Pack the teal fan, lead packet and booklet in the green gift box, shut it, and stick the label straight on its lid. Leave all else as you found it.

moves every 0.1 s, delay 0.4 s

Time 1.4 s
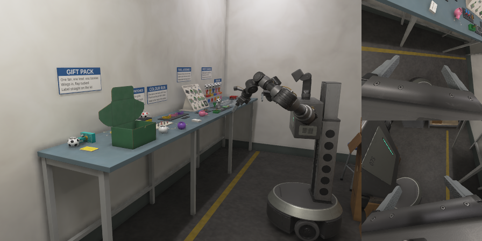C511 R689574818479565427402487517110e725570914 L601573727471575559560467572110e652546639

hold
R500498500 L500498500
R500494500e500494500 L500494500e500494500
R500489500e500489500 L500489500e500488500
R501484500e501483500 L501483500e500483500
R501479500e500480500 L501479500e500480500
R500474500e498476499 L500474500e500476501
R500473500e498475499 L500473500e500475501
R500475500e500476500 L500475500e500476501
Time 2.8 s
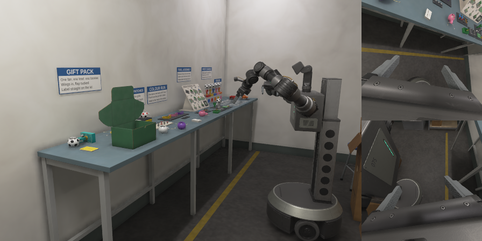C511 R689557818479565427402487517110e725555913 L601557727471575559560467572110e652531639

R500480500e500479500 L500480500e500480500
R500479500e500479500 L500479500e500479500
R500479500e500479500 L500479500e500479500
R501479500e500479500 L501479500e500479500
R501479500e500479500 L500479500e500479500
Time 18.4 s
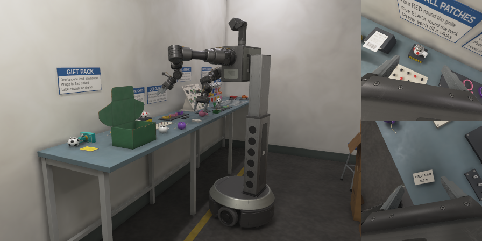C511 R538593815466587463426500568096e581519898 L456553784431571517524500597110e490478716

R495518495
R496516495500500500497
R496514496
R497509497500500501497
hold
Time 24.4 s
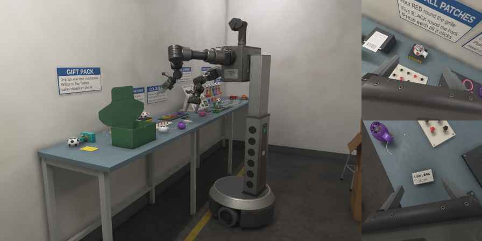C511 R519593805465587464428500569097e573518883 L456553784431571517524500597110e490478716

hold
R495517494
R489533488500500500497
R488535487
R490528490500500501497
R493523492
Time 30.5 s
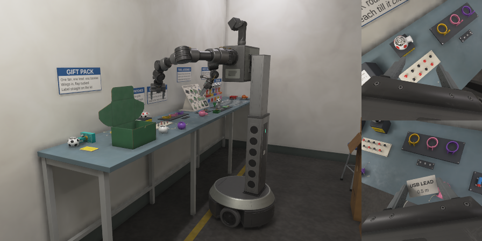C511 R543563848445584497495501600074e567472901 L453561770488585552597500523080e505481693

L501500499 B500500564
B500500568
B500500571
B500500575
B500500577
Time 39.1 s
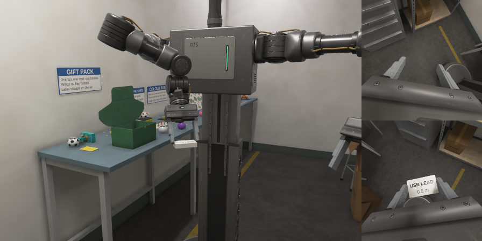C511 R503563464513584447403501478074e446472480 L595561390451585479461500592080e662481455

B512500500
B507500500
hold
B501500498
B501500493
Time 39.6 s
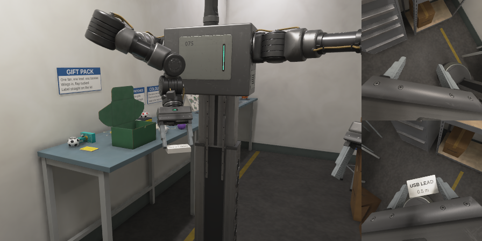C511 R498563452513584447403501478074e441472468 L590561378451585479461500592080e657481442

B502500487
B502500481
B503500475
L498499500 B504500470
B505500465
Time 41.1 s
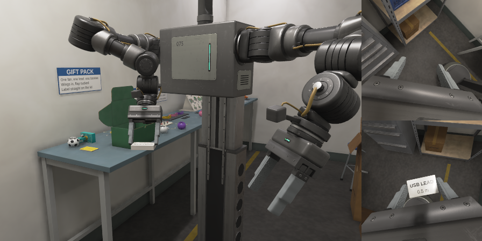C511 R467563461496584446400500507074e417472493 L533561363447585494490500599080e616481404

L499499501 B510499422
B510499421
B511499419
B511499416
R500500501 B511499416
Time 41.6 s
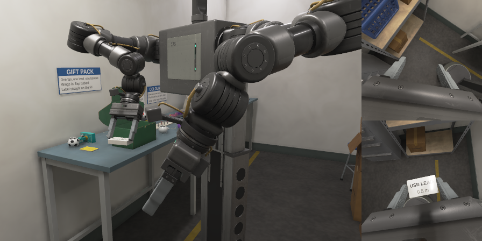C511 R444563478482584448406500534074e404472521 L482561366448585508516500599080e572481383

L500500501 B511499414
B511499413
B511498413
B512498413
B512498415
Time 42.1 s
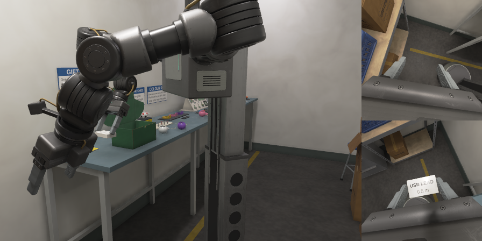C511 R424563504467584456420501561074e399472557 L425561386453585524546500589080e517481375

B511499417
B510498418
B510498418
B511498419
B510498424
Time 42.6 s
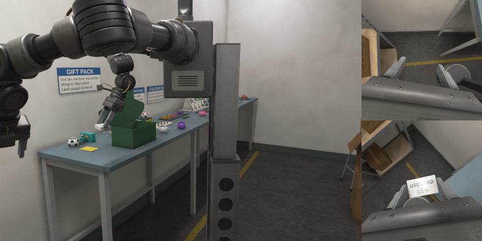C511 R413563537455584469444501583074e406472595 L375561425463585538572500569080e459481384

B510498426
B509498429
L501499499 B508498432
B508498435
B508498438
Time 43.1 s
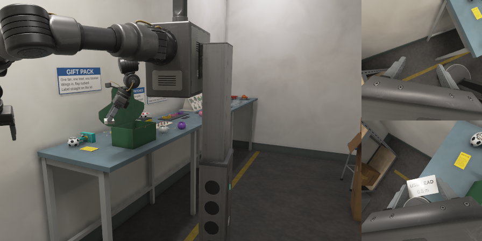C511 R412563569448584484472501596074e424472627 L343561473476585547590500544080e410481410

B507499444
B506499449
L501499498 B506499451
L501499498 B505499455
B504499461
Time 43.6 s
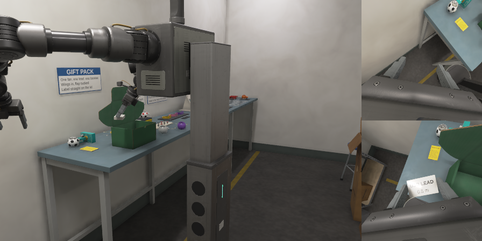C511 R419563595445584498497501600074e445472648 L328561520489585552598500520080e377481442

B504499466
R500499499 L500500499 B504499470
L500500499 B503499476
B502499483
R500500499 L500499497 B501499487
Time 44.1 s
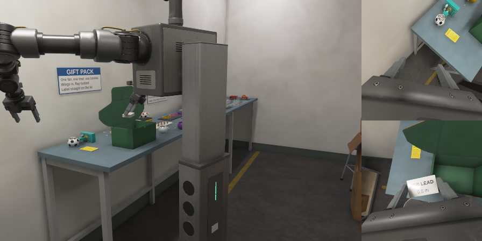C511 R428563612446584508515501599074e462472659 L325561553498585553600500503080e359481467

B500499492
R500500499 L501500499
L501500500
hold
hold
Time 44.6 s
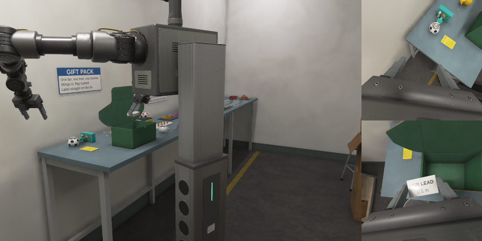C511 R432563619447584512523501597074e471472663 L325561568502585553600500495080e353481480

R493506519500505499500 L508509522504502497500 B500500500
R485513538499509498500 L515518543509503495500
R481517549499511498500 L518522553509505494500
R481516550499511498500 L517521554507506495500
R482515547499511498500e517510515 L517520552504507496500
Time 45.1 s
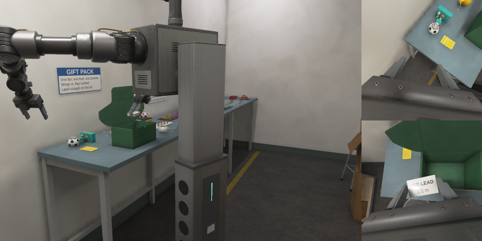C511 R433563619447584512523500597074e471472663 L325561569503585553600500494080e353481481

R483513542500510498500 L516520549502508498500
R490508526500506499500 L515521549500510501500
L514523549498511502500
R501500501500501500500 L513523549496512504500
L512524549494512506500
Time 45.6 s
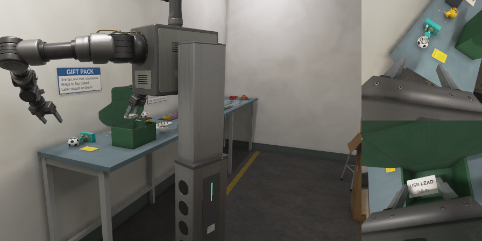C511 R425570640453586520539500592074e483480674 L333570592515577562599493486080e348489500

L510525547492512508500
L509525543492512509500
L506516527495508506500
L502505509
hold
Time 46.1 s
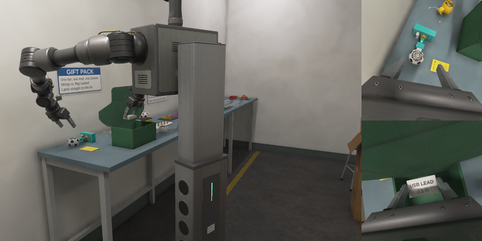C511 R421573649456587523547500589074e484481675 L341584620525581553593495465080e351496533

L499499497
hold
hold
hold
hold
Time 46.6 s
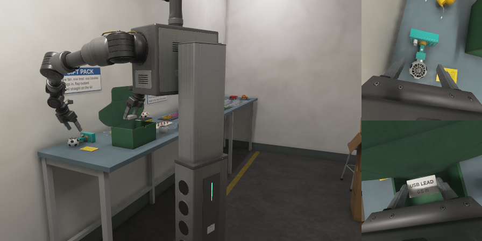C511 R421573649456587523546500589074e484481675 L344591633523587544589499454080e358499553

hold
R499499497 L500499497
hold
R500499499
hold
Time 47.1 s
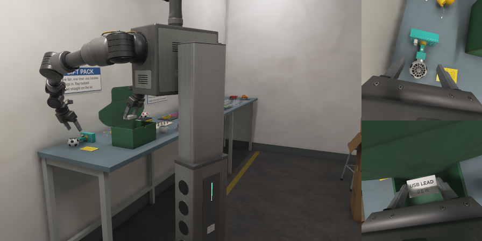C511 R421573649456587523547500589074e484481675 L344591633523586544589500454080e358499553

hold
L502512507500499501500
L504525513
L506530515
L504526514500499500493
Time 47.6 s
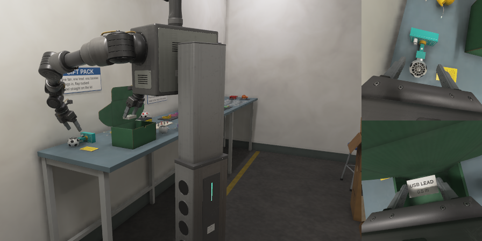C511 R421573648456587523546500589074e484481675 L344590632523586545589500454080e358499552

L504522511
L503518507
L503515506500500501493
L503515505
L502510504500500500493
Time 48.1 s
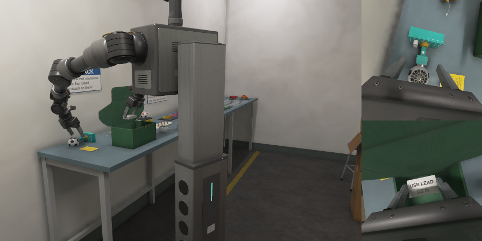C511 R421573648456587523546500589074e484481675 L346601638523587545589500455080e365508561

hold
L500499501500500500493
hold
L500500499500500501493
hold
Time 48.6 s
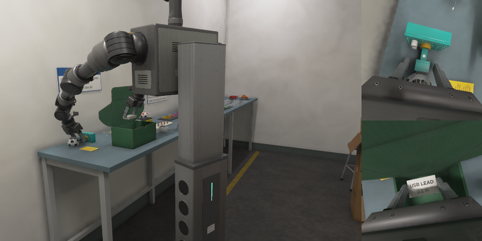C511 R421573648456587523546500589074e484481675 L347609641522587545590500455059e374517568

L500500500500500500493
hold
L500499500500500500493
hold
L500499500500500500493
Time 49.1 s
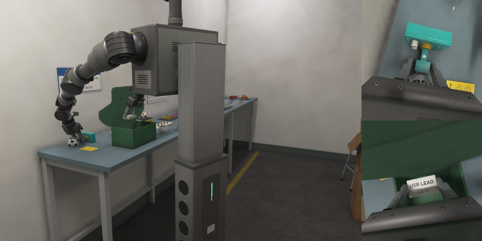C511 R421573648456587523546500589074e484481675 L347610641522587545589501455045e374517568

hold
hold
L500499500500500500504
hold
hold
hold
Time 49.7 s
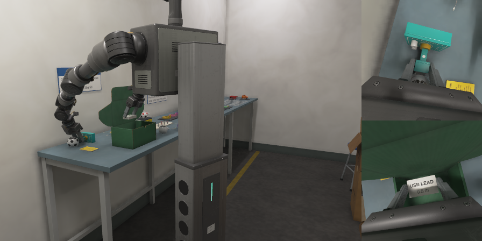C511 R421573648456587523546500589074e484481675 L347609641522587544590500455034e374517568

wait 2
R514499517500504501500 L501485500
R528498534501508501500 L501471499
R535498541501510501500 L501460496
R535498540501511502500e535497520 L505459491499501500500
R534498540502511502500e535495517 L506455483497502500500
R533498539502510501500 L508454475496503500500
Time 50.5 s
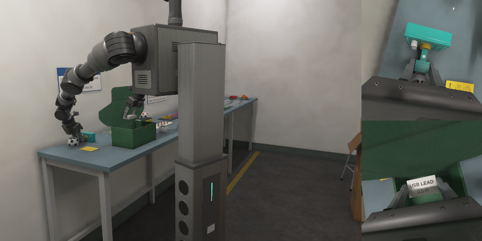C511 R423573650456587524548500588074e486481677 L347608641522587544590500455035e372515567

R534498540501510501500 L508452471496504500500
R534498540501511501500 L511452470495504500500
R535498541501511501500 L514451471495504500500
R535498541501510501500e541497509 L516452471495504500500e492458475
R534498540502510501500e540497506 L518454471495504500500
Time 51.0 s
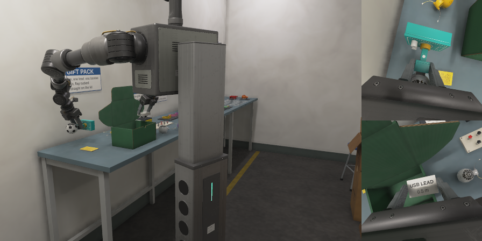C511 R441572672459585535564499577074e506479687 L349586634522589541589500454035e358494554

R533497539502510501500e539500505 L520455471494503500500
R534498540501511501500e540501503 L523456472495503500500
R533499538501510501500e537501502 L527458473495504500500
R520498524501506501500e522498500 L533459476495504500500
L538464478495503500500
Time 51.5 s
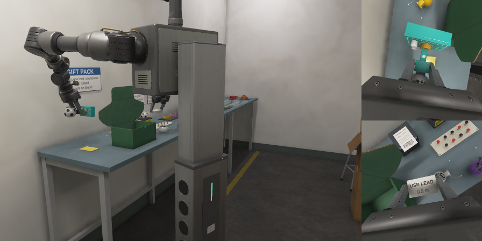C511 R460571694465583543578500563074e529479692 L357561619523592532585497448035e352472539

R500499500 L544472483496502500500
L548480489497501499500
L552491498498500499500
L555500506
L553510515501499499500e508502533
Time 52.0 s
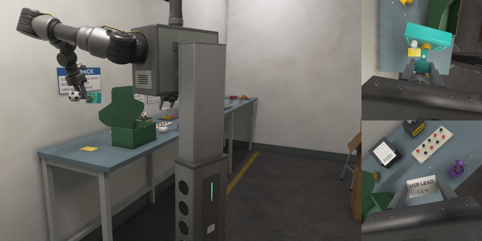C511 R473570708470582549585500552074e543479693 L372539605523595523582493443035e352457529

L549518522502498499500e509509540
L543523526504497499500e510515542
L539527529505496499500e512520543
L534529532505495499500e513524542
L532531535505495499500e514529541
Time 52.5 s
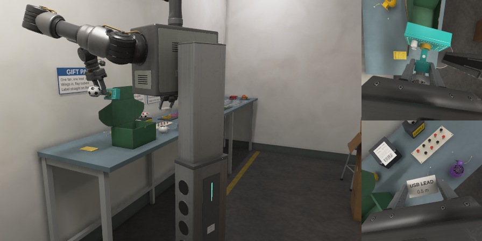C511 R472570708470582549585500552074e543479693 L399536605523595520582492443035e356454537

L529533538506495499500e516531539
L525533539507495499500e519530536
L521533540507495500500e518533531
L519533540507495500500e520535530
L517534542507494499500e520536526
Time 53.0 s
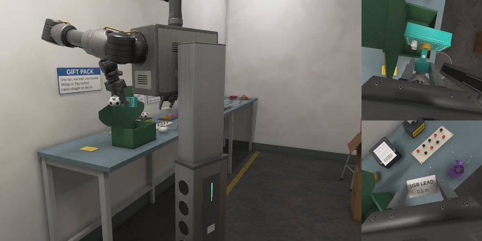C511 R472570708470582549585500552074e543479693 L420551621523593529586495449035e363465560

L514532540507494499500
L509521526505496500500
hold
hold
hold
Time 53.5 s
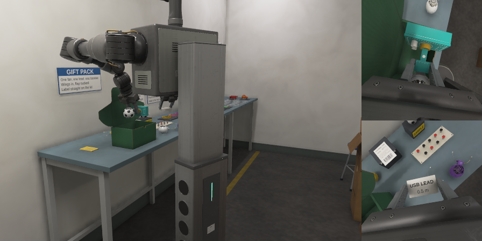C511 R472570708470582549585500552074e543479693 L432569642521589541590499457035e373482577

hold
hold
hold
hold
L499515500499500498500
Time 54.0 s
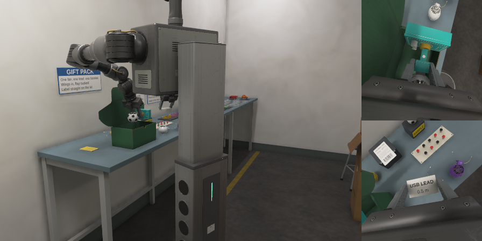C511 R472570708470582549585500552074e543479693 L434574648519587546592500460035e377488581

L498531500498500496500
L497539500498500494500
L497539500498500494500
L498537500498500495500
L500534499498500495500
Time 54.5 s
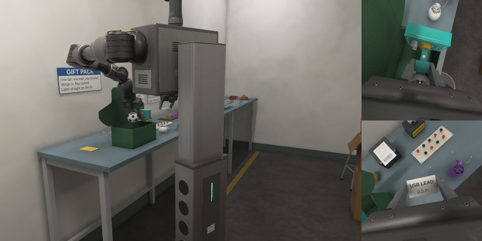C511 R472570708470582549585500552074e543479693 L434576649520587545592499460035e377490580

L502530498498500495500
L503527498499500496500
L503521498499500497500
L503515498
L502507499
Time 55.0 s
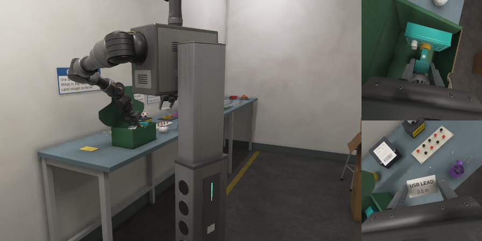C511 R472570708470582549585500552074e543479693 L433597649529587541591488460035e378506578

hold
L500500499
hold
hold
hold
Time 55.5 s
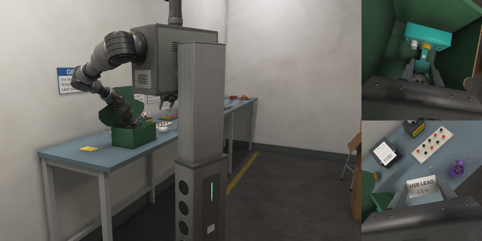C511 R472570708470582549585500552074e543479693 L435607648533586539590483460035e381514577

L500500500500500500515
hold
hold
hold
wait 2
L499494500500500501500
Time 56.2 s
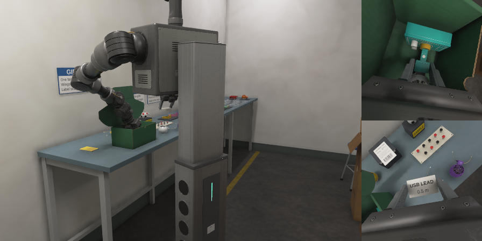C511 R472570708470582549585500552074e543479693 L435607648533586540590484460043e381514577

L497482501501500503500
L496471502502500504500
L497465502502500504500e491472503
L498462501502500505500e492467504
L500459499503500505500
L502456499503500505500
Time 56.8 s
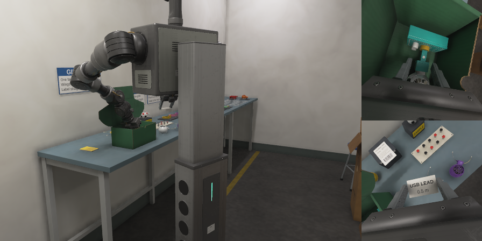C511 R472570708470582549585500552074e543479693 L434604648531586540591485460050e380512577

L502456499502500506500
L502466500502500505500
L501483500
hold
hold
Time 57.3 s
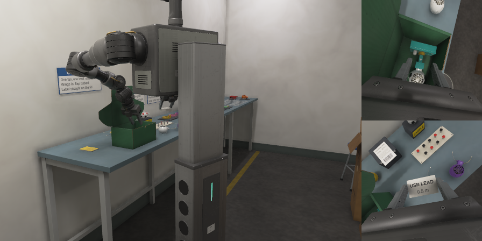C511 R472570708470582549585500552074e543479693 L433583649524586544592496460050e376495579

hold
hold
hold
R486501483500496500500 L500499478501497498540
R471502467499491499500 L497499456503493497540
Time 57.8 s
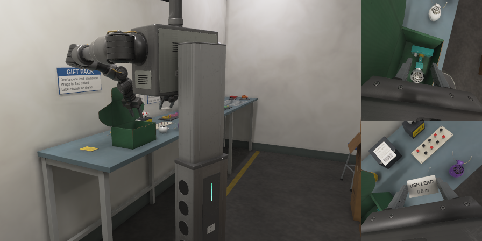C511 R472570708470582549585500552074e543479693 L434574649520587546592500460050e376488580

R463501458499489498500 L490500447503492497540
R462500457499490499500e457498496 L484501447503493497540e471507462
R465502458499490499500 L479504451503494497528e471509455
R467502461499490499500 L475507455502495497500e473511448
R467503461498489499500 L470509459501496498500
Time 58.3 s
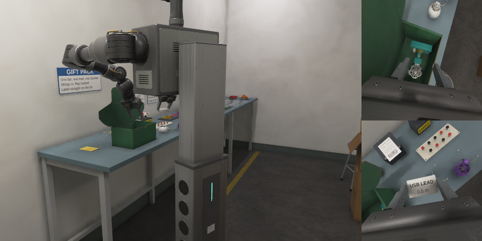C511 R467571702468583546582500557074e537479693 L434574640519585548593499465068e371490574

R466502460498489499500 L465510463501497499500
R465502459499490499500 L461512466501498499500
R465501459499490498500 L457513469
R466502459499489498500e460500481 L454514475
R467502460499489499500 L453514481500502500500
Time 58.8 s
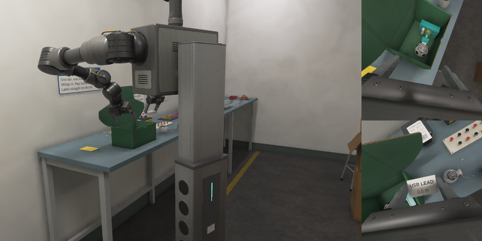C511 R448572680461584538569500572074e514479689 L421576615518582554597496475110e356495549

R467502461499490499500 L452516488499503501500e497495468
R469502464498491499500 L451517494498504502500
R481501477499494500500 L451517502497506503500
R494500492 L452517509497508503500
L456516519496510504500
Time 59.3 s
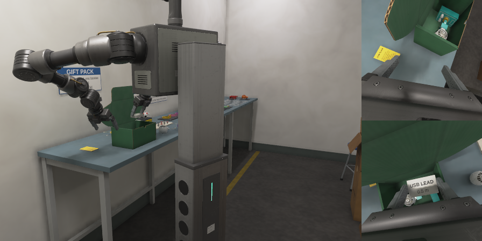C511 R429573658457586528554499584074e492481680 L398583600518581555597495475110e349499518

L462514524496510505500
L477508518497507503500
L492503506499502501500
hold
R500499498
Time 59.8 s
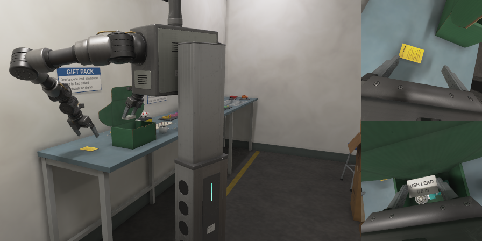C511 R420573648456587523546500589074e484482675 L372592602521585549593498463110e349497518

hold
hold
hold
hold
R498516501
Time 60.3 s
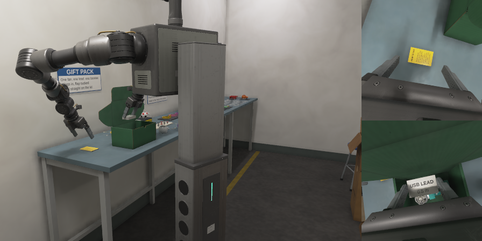C511 R420573648456587523546500589074e484482675 L366594607522586546591500458110e349497524

R496532503
R495540504
R495540505e499528496
R496539504
R496535502
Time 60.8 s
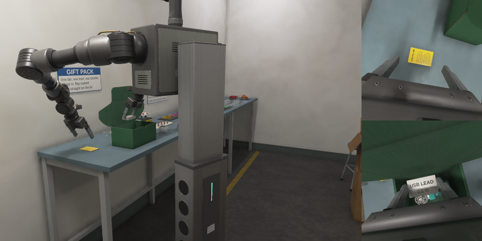C511 R419576649456587523546500589074e484484675 L366594607521586546591500458110e349497524

R498532500
R499529500
R500525501
R500521501
R500517500 L500500500
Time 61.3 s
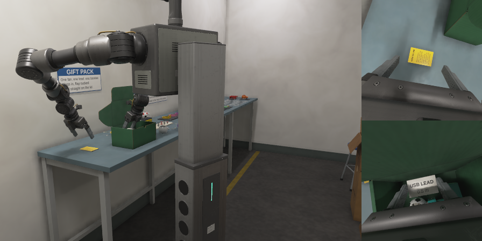C511 R417596651456587523546500589074e484500673 L366594607521586546591500458110e349497524

R500514499
R500507500
hold
hold
hold
